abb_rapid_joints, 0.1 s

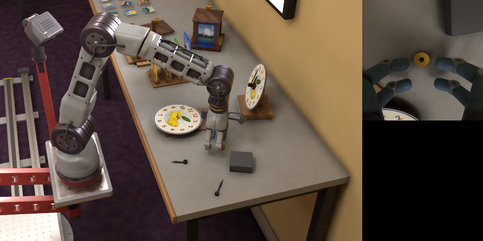R joints 30 14 99 0 67 92, 742 -250 13, 0 0 -100, -53 -85 0, 35, tips 18 -26 131, 18 25 130, -18 25 131, -18 -25 131. Torso joints 94. Camera 249 -1426 1132, 23 74 -63, 96 -29 1
MoveAbsJ [29.7,14.2,98.9,0.0,67.0,92.4], vmax, fine, tool0;
g_MoveTo 35.2;
Set_thumb [18.4,-25.7,130.8];
Set_index [18.4,25.5,130.4];
Set_middle [-18.4,25.4,130.9];
Set_ring [-18.4,-25.2,130.6];
Set_torso [93.7];

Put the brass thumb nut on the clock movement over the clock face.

MoveAbsJ [29.6,14.2,99.0,-0.1,66.9,92.5], vmax, fine, tool0;
g_MoveTo 35.3;
Set_index [18.4,25.8,130.5];
Set_middle [-18.4,25.0,130.9];
Set_ring [-18.4,-25.6,130.6];
